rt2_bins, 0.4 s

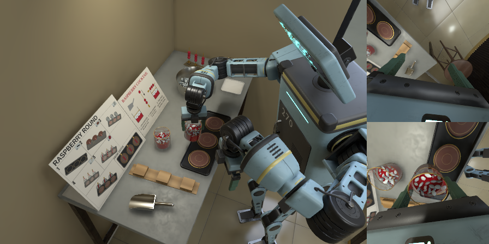R 461 -198 1001, 0 -1 -100, -99 11 0, 80. L 439 177 1189, 1 0 -100, 1 100 0, 110. Base. Camera 688 632 1970, -14 -66 -74, -98 20 1

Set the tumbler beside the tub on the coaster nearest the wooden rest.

0 118 188 119 129 128 133 92 128 128 128 128 128 128 1 128 128 128
